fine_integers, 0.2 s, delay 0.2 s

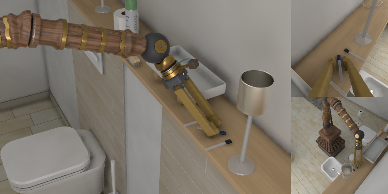R 915 -291 25, 44 -47 -77, -73 -68 0, 24. Camera 218 -1172 934, 37 72 -59, 89 -45 1
91546,-29098,2548,24931,-10885,9077,2355

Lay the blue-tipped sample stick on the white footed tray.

91551,-29099,2414,24958,-10844,9083,851
